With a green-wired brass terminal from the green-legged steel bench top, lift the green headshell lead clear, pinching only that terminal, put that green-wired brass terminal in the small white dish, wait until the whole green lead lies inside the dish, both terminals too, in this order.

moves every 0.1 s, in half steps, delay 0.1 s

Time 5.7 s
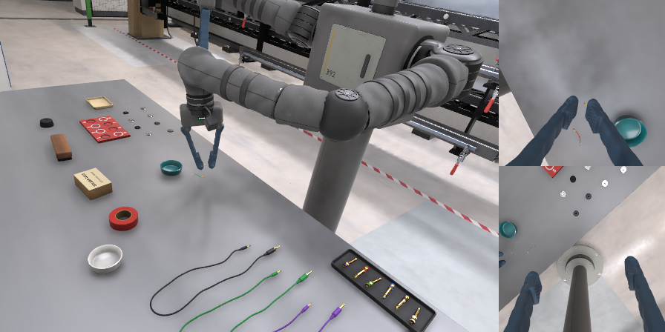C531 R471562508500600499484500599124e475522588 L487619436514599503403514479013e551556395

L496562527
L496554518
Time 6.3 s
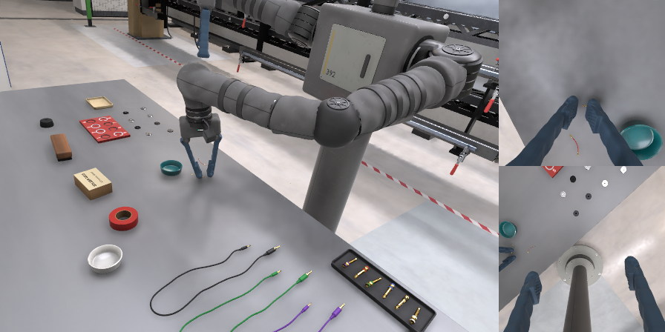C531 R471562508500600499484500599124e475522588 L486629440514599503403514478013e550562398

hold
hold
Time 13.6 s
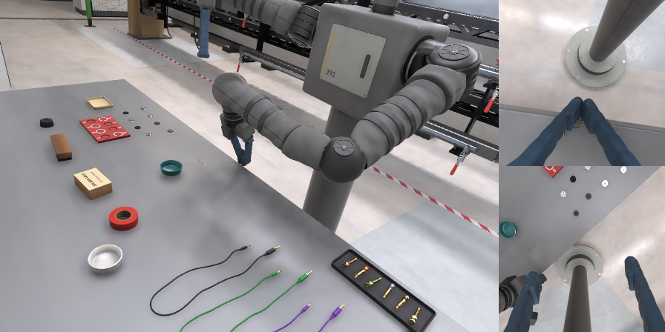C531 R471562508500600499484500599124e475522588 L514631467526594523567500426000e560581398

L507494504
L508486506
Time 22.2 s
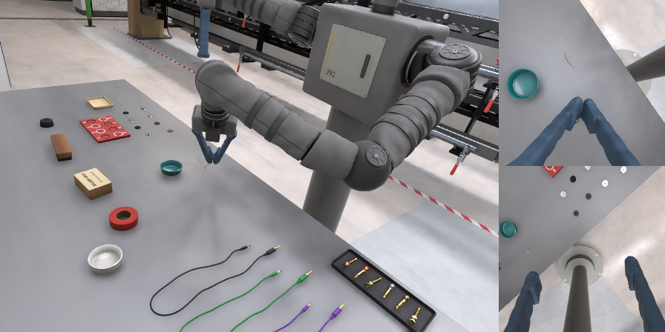C531 R471562508500600499484501599124e475522588 L487613431495592540599500513000e569577385

L409492354514394509500e533512479
L409494354514394511500e531514483
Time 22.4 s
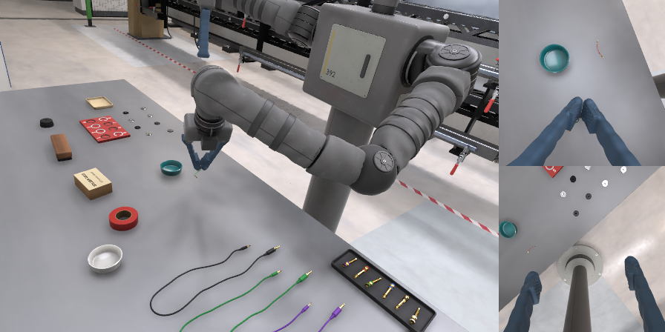C531 R471562508500600499484501599124e475522588 L480612420484590540592499540000e571577383

L410498352513392516500e530518487
L410498350513392518500e527516487
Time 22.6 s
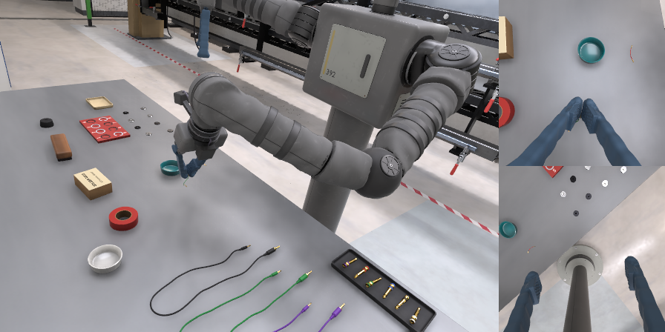C531 R471562508500600499484501599124e475522588 L473612409471588537578499563000e573578382

L410500350511392523500e524514490
L413500350510394524500e514518500
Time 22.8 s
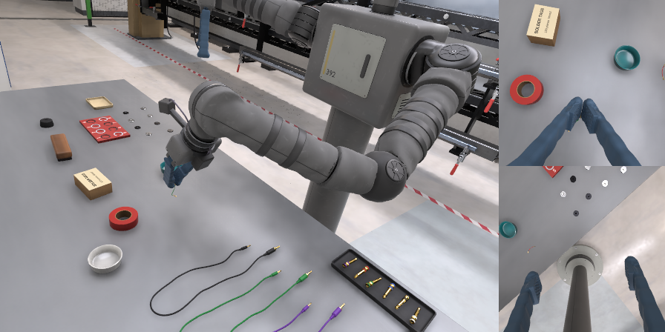C531 R471562508500600499484501599124e475522588 L467612398458586530557499582000e575579381

L416504353506404525500
L420506357504416524500
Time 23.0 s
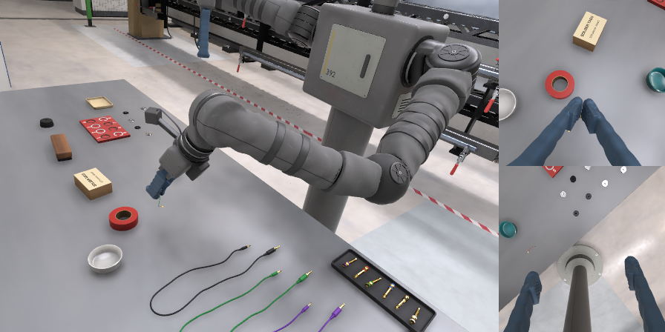C531 R471562508500600499484500599124e475522588 L460612387447582519533499595000e575580381

L426510371501442518500
L435514387
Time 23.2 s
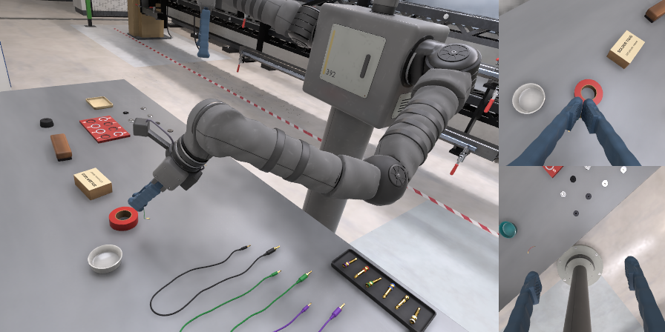C531 R471562508500600499484500599124e475522588 L454612376439579508512499599000e573581383

L445518408497484506500
L457518428e453452513
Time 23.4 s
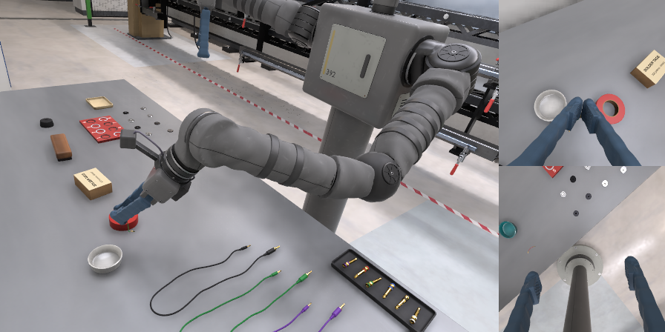C531 R471562508499600500484500599124e475521588 L449613367436577503503499600000e569578385

L469518452e466460508
L482516470
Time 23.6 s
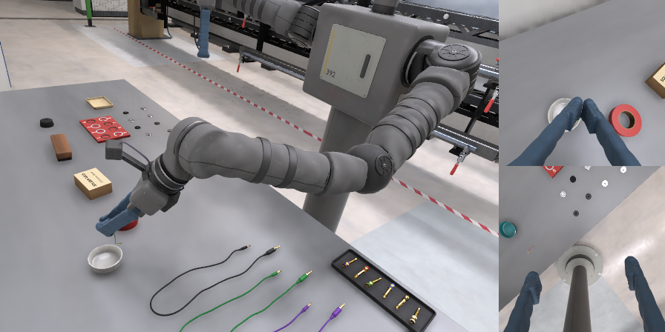C531 R471562508499600500484500599124e475521588 L446615362436577502501499600000e566574386

L490512484
hold
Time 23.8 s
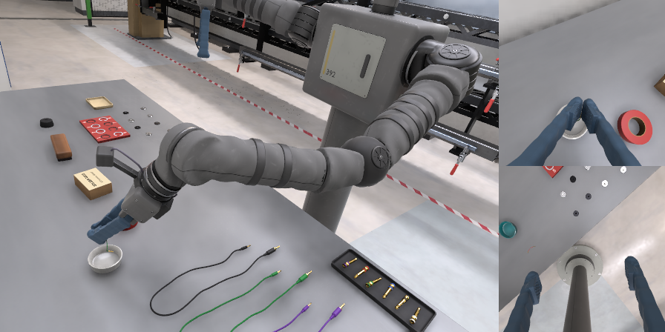C531 R471562508499600500484500599124e475521588 L444616359436577501501500600000e565573386

hold
hold
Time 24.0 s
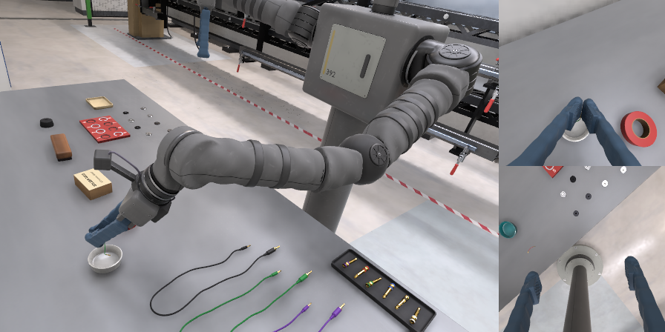C531 R471562508500600500484500599124e475522588 L444617359436577501501500600000e564573387

hold
hold
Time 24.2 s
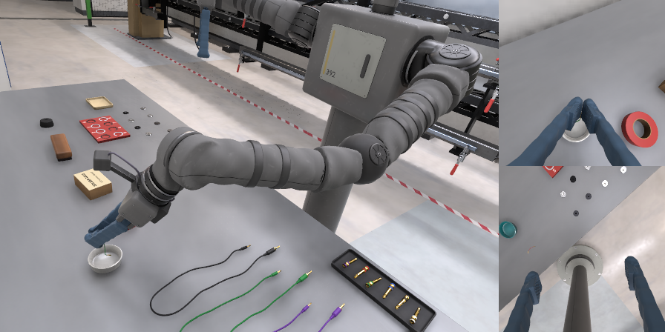C531 R471562508500600499484500599124e475522588 L444617359436577501501500600000e564573387

hold
hold
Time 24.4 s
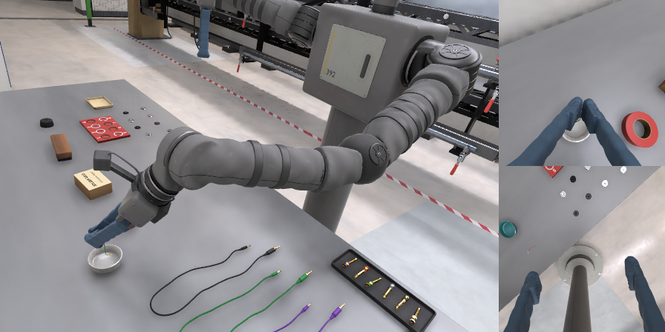C531 R471562508500600499484500599124e475522588 L444617359436577501501500600000e564573387

hold
hold
